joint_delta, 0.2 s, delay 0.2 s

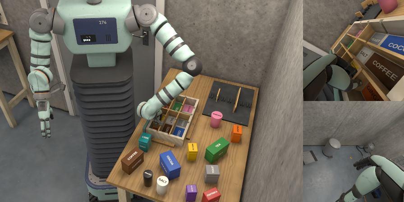R joints 18 13 -9 125 53 -130 66, 427 -193 264, 0 0 -100, 100 0 0, 81, tips 13 -10 103, 18 89 104, 3 90 105. L joints 46 49 -93 99 -135 104 1, 224 273 34, -4 1 -100, 86 -51 -4, 2, tips 13 -30 104, 18 -45 105, 4 -44 105. Torso joints 410. Base. Camera 1251 149 1136, -73 6 -68, 8 100 1

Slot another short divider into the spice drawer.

L501500500502500500501501t500501500i500499500m500499500 B500500500
